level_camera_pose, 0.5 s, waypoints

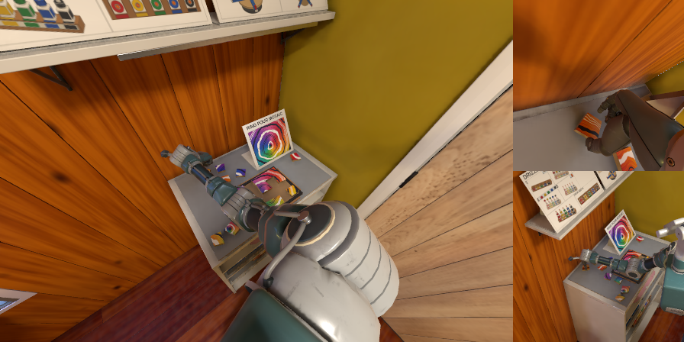R -269 648 575, 1 100 2, 23 -2 97, 35, tips 15 12 124, 15 81 126, 6 44 74, -10 40 66, -21 39 60. Base. Head -53 49. Camera 1557, 0 76 65, 100 0 0
R433662394501600502523498597035t500500500i500500500m500500500r500500500l500500500 B500500500 E500500

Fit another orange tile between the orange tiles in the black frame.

R433667394500600502523498597035t500499500i500501500m501500500 E500499
